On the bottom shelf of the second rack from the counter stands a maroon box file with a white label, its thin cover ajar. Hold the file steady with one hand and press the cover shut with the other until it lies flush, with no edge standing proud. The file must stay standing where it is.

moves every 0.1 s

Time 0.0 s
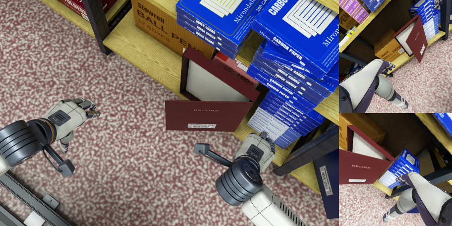C573 R548747298500600500559500581096t515488623i521606624m504606625r487607622l472604602e589712217 L446737311500600500441500420096t515512623i521394624m504394625r487393622l472396602e368729258

Lt504500500i500501500m500501500r500501500l500501500
Lt516492501i501500500m500514501r500509502l499508505
Lt516483502i501514503r499514503l496512506
Lt512470503m500514500r499514502l497512505
Lt507469501i500514503m500514500r500514501l499510504
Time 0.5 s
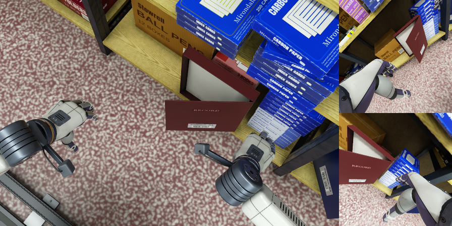C573 R548747298500600500559500581096t515488623i521606624m504606625r487607622l472604602e589712217 L446737311500600500441500420072t531495626i522406627m504408626r487406624l469407608e368729258

Lt505470498i499510501m500512500r500513500l501506502
Lt506470494m500511499r501511499l501504501
Lt506478494i500503500m500509499r500508499l500500499
Lt505486495i500503500r500505498l500501500
Lt504494497r500504498l501503500
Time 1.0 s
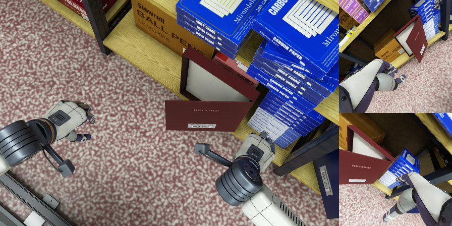C573 R548747298500600500559500581096t515488623i521606624m504606625r487607622l472604602e589712217 L446737311500600500441500420016t541453620i521417628m504426625r487424622l470414610e368729258

Lt504498498l501505501
Lt504499498i500502499
Lt504500498l501503500
Lt504500499i500502499
R498502498501499499500 L506503500499500498500t504500499i500504499l501502500
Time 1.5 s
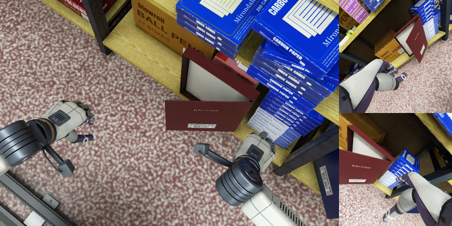C573 R548747298500600500559500581096t515488623i521606624m504606625r487607622l472604602e589712217 L446737311500600500441500420013t548451617i521421627m504426625r487425622l472420610e368729258

R496505495503499498500 L515507499497500495500t504500499i500505499l500503500
R492510492505498497500 L527512498495499491500t504500499i500504499
R489514489507497496500 L538516498493499487500t504499499i500503499l500502499
R487516486509496495500 L545517498492499484500t504499498l501502499
R487517485509495494500 L548516497491499483500t504499498l501502499
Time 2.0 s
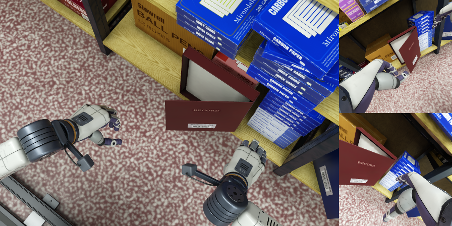C573 R543753293507599512554486583096t515488623i521606624m504606625r487607622l472604602e591715214 L465744310521597489442503419009t554450615i521426625m504426625r487425621l472424609e369727262

R486516486509495495500 L548512497491499484500t504500498
R486516486509496495500e502501497 L548509497491499484500t504500498e506481523
R487517486509496495500e502494500 L547507497492499483500t504500498e508479523
R488515487508496495500e500492502 L544504497492499484500t504499498e512487523
R488515487508496495500e498489506 L542502498492499485500t504499498e520518517
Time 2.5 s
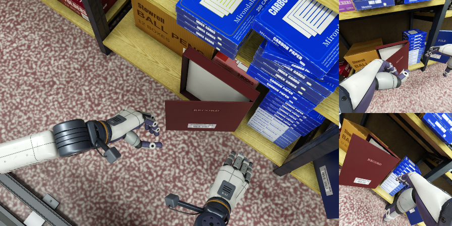C573 R537761287514595527546469583096t515488623i521606624m504606625r487607622l472604602e592716213 L487748307544587476444505417008t560450612i521426625m504426625r487425621l473425609e373718274

R487514488507496496500e494475513 L541499498493499485500t504499498
R489512489506497496500e490462519 L537498498494499487500t504500498
R492509492505498497500e487460520 L529497498495499490500
R496506495503499498500e489473514 L519498498497500493500t501500500
R498503498e494486507 L508499499498500497500
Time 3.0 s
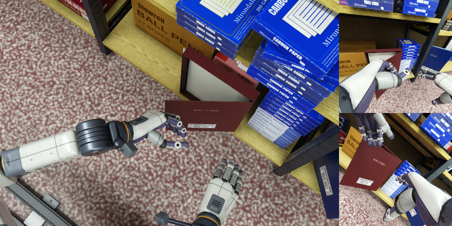C573 R533766283519591538540458581096t515488623i521606624m504606625r487607622l472604602e587701220 L505746306560573468446508416008t565449610i521426625m504426625r487425621l473425609e385735278

R500501499e498496502
hold
hold
B500503500
B500513500
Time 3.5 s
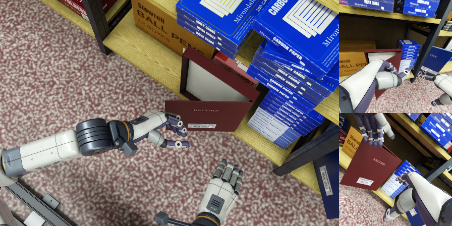C573 R532766283519591538540458581096t515488623i521606624m504606625r487607622l472604602e586700221 L504746307560573468446507416008t565449610i521426625m504426625r487425621l473425609e385736278

B500529500
B500543500
B500554500
B500559500
B500557500
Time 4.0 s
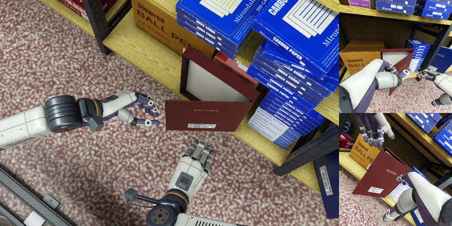C573 R514766296519591538540458581096t515488623i521606624m504606625r487607622l472604602e568700234 L487746320560573468446507416008t565449610i521426625m504426625r487425621l473425609e367736292

B500552500
B500541500
B500526500
B500511500
hold
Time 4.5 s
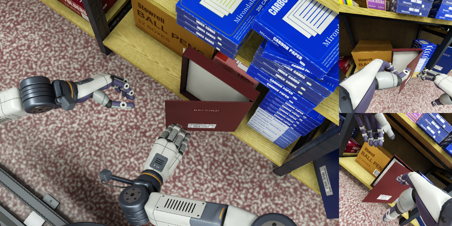C573 R499766307519591538540458581096t515488623i521606624m504606625r487607622l472604602e553700246 L471746331561573468446507416008t565449610i521426625m504426625r487425621l473425609e352736303

hold
hold
hold
hold
L506500508
L513500518
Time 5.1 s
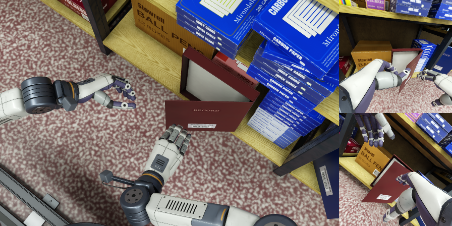C573 R499766307519591538540458581096t515488623i521606624m504606625r487607622l472604602e553700245 L472746332560573468446507416008t565449610i521426625m504426625r487425621l473425609e353737303

L521500529
L527500537
L530500541
L530500541
L530500541
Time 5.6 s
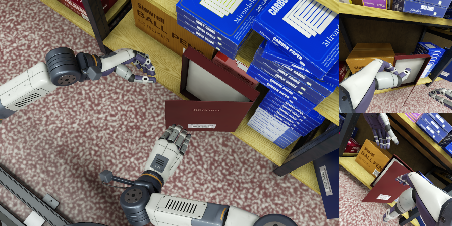C573 R499766307519591538540458581096t515488623i521606624m504606625r487607622l472604602e553700245 L484746348560573467446507416008t565449610i521426625m504426625r487425621l473425609e373743313

L529500540
L527500538
L524500533
L519500526
L514501519
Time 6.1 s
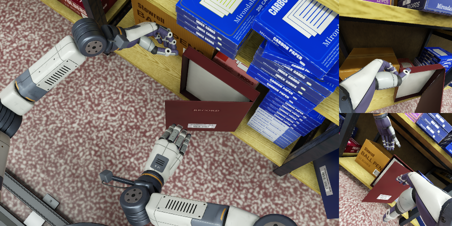C573 R499766307519591538540458581096t515488623i521606624m504606625r487607622l472604602e553700245 L499746368560573467446507416008t565449610i521426625m504426625r487425621l473425609e393742320

L507500510
L502500504
hold
hold
R500500502 L510502504
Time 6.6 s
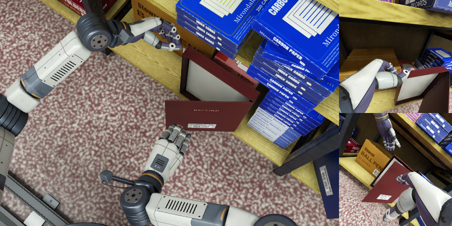C573 R499766307519591538540458581096t515488623i521606624m504606625r487607622l472604602e553700245 L501746371560573468446507416008t565449610i521426625m504426625r487425621l473425609e395742321

R500499505 L521504507
R500499508500499500500 L530509505
R500499510 L532514500
R500500512 L531517491
R500500513 L527518485
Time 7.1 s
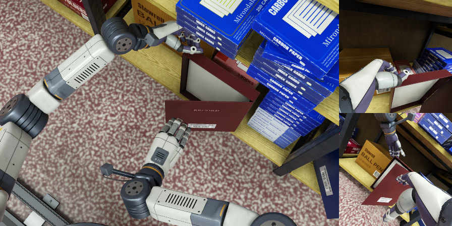C573 R499766312518591538539458582096t515488623i521606624m504606625r487607622l472604602e552699246 L517752371560573467446507416008t565449610i521426625m504426625r487425621l473425609e408743321

R501500512 L520516483
R500500512 L514516484
R500500511 L508512488
R500500511 L503508492
R500500509 L500506496
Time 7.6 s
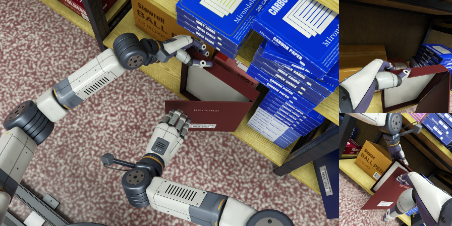C573 R499766318518591538539458582096t515488623i521606624m504606625r487607622l472604602e550699248 L522759364560573468446507416008t565449610i521426625m504426625r487425621l473425609e411747318

R500500508 L499505498
R500501508501501500500
R499501509502501499500 L500502500t500500499
R499502512503502498500
R500503515504502498500
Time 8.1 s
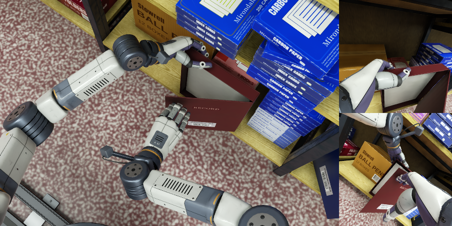C573 R499767323521589540541455579096t515488623i521606624m504606625r487607622l472604602e548700250 L522760364561573468446508416008t566449608i521426625m504426625r487425621l473425609e411748317

R501504519506503497500e485500511 Lt499499498
R501504522507504497500e478496515
R501503524507504496500e475493516 Lt499497499m500500501
R503503524506504496500e475495515 Lt499496499
R504504524506503496500e477498513 Lt499500502e499501500
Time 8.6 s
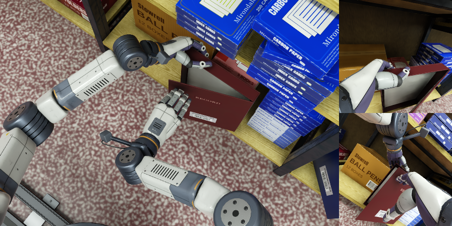C573 R501769335529583548542444571096t515488623i521606624m504606625r487607622l472604602e537699257 L522760364561573468446507416005t566446606i521426625m504426626r487425621l473425609e411748317

R505504524507504496500e478502511 Lt499503503i499501500m500500499
R506503523507504496500e478502510 Lt502504503
R507505522506504496500e479505509 Lt502504502
R508503520506503496500e482505507 Lt502503502
R507503517505503497500e484506506 Lt501502501i501500500
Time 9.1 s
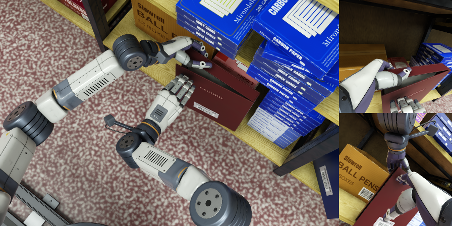C573 R504770346537575555542434562096t515488623i521606624m504606625r487607622l472604602e526701262 L522760364561573468446507416008t568449609i520427625m504426625r487425621l473425609e410748317

R506501513504502498500e488503504 Lt500501500
R505502510503502498500e490504503 Lt500502499
R504503509503501498500e490504503 L500501498t501504499
R504503508503502498500 L499501498t499502499
R504501507 L498501497t498499501i499500500m500501500
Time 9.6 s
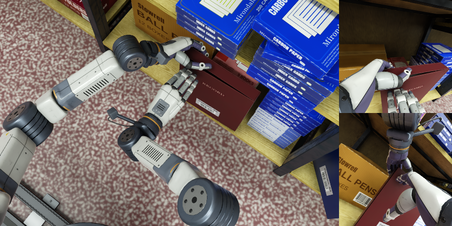C573 R507771352542570558542428556096t515488623i521605624m504606625r487607622l472604602e521703263 L522760364561573468446508416011t568451608i521425626m504424625r487424622l473424609e410748317

R506501507 L497502496500500500500t497498502i499503499m500503500r501502500
R507501508 L497502496t497498503i499505499m500505500r501504500l500503501
R508501509499500500500i501502499m500503500 L497503495t499497501i500509499m500509499r501507499l500507501
R510502509i501503499 L497503495t499496500i500512499m500511498r501511498l501509501
R509502509i501504499m501505500 L497504495t498496499m500513497r501513497l502512500
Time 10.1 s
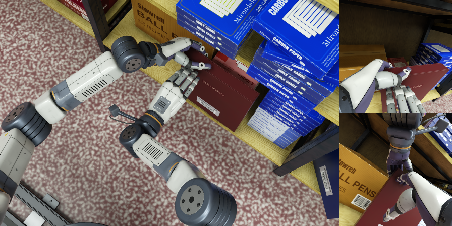C573 R508771354543568559541427555096t515488623i520603625m504603626r487606622l472604602e520704264 L521760363561572468446509416010t566448609i521423626m504423626r488423622l472422610e409748317

R508502508i501505499 L497504495t499499498i500513497m501513496
Rm501507499 Lt501504499i501513497r500513497l502510500
Ri502507498m501508499r500502500
Rm501509499
Ri502507497m501509499r501503499 Lt496499503i499503500m499503499r500502499l500501499
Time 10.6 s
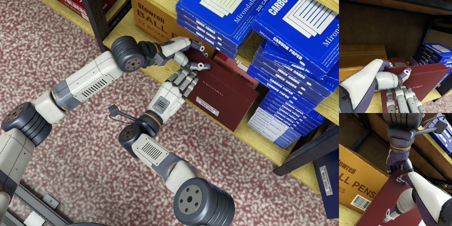C573 R508771355544567560540426554096t515488623i520602625m504603626r487606622l472604602e519705264 L521760364561573469446509416010t567450608i522425625m504425626r487425622l473424610e409748317

Ri502508497m501510499 Lt499495500i498504500m499504498r501503499l500499499
Ri502509497m501511499 Lt498493500i497506500m499506498l500499499
Rm501511499r500503499 Li498512499m500511497r501509498l500504499
Ri502509497m501511499r500503500 Lt499498499i500513498m501513496r501513498l501508500
Rm501512498 Lt500503499l501511500
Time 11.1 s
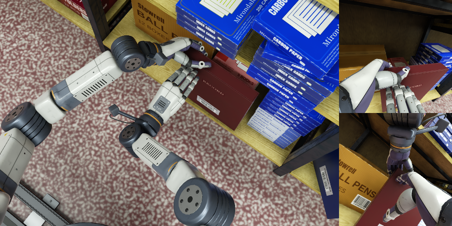C573 R508771355544567560540426554096t515488623i521605624m504604626r488607622l472604602e519705264 L521760364561572468446509416007t566445608i520422626m503422625r487422622l473421608e409748317

Lt503510500r501513497
Lt505511499r501513497l501511500
Ri501507497m502512498 Lt510501494l502510500
Rr500501499 Lt511494491r500513497l503510500
Rm502513498 Lt509492492m501512497l502511500
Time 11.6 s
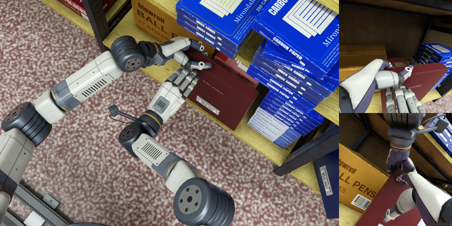C573 R507771355544567560540426554096t515488623i522606624m504605625r488608621l472604602e519705264 L521760364561572469446509416010t577449601i520423626m504423625r487423621l473423609e409748317

Lt505494495l500511500
Lt503497497l500512500
R510500506m502514498r499500500 L498503493t504497495m500512496r501512498
R508500504i500507497m502514497 L500503495t504497494l502511500
R506501502m502515497 L502502498t503498496r502512498
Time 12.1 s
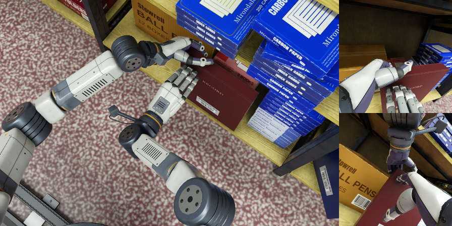C573 R507771354544567560540426554096t515488623i522606624m504605625r487608621l472604602e519705264 L521760364561573469446509416003t584443594i520425625m504425625r487425622l474425609e409748317

R505501500r500499501 L504501501i499510498l503509499
R503500499 L505500503i500509498m501509497l503506499
R502499499i500503499 L505499505i500507499r500504499l502502499
R500498499i500498501m500511498 L504497507r499497500l501496499
R499498497i499495502 L501494508r498490501l501491500
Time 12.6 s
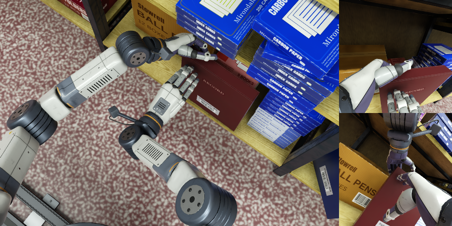C573 R507772353543569558541427555096t515488623i522611622m506615624r487607622l472604602e520704264 L523760367560573468446508416000t585442592i520434624m505434622r488432620l473430608e413747318

R498499496m499503499 L497491509l501494500
R496500494m499496501 L490489511r500496501
R494501491m499490502 L485486514r501501500
R491499488498500501500m499490502e506499498 L478483515t501500499l502500500
R489498485497500502500e509499497 L472482515
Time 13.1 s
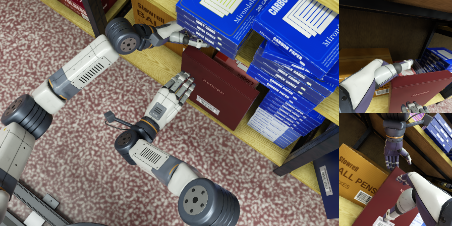C573 R504771349542571557542429557096t515488623i521606624m504608625r487607622l472604602e521703263 L516752373561573468446508416000t586442591i520436624m505436621r488425621l473424609e411743320

R486497481495500503500m500497500e510498497 L465484512
R484496479494500504500e512498496 L461487506
R483494477493500505500e516503494 L457490495
R482494475493500506500e515508494 L456493485t501500499
R482495476493500505500e513510494 L457496477
